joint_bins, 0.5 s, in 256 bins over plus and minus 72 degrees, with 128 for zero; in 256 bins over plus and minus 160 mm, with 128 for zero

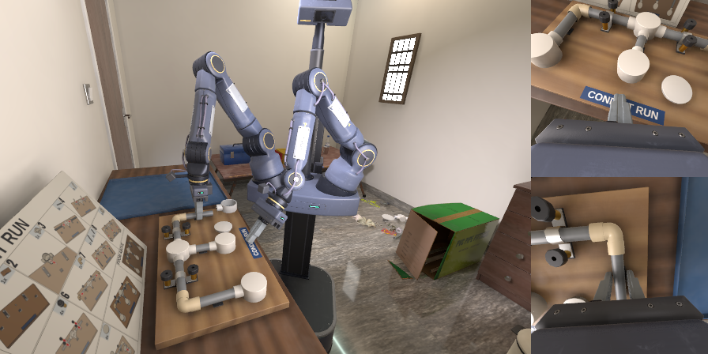R joints 25 22 4 122 -43 33 -111, 355 -341 38, 3 -4 -100, -82 -57 0, 26. L joints -64 64 -34 114 -29 -25 37, 442 -124 35, 50 -46 -73, -67 -74 1, 0. Torso joints 532. Base. Camera 1032 40 478, -91 -19 -36, -22 97 4

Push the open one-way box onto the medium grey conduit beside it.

129 121 132 128 134 135 123 60 128 128 128 128 128 128 128 0 128 128 128 128
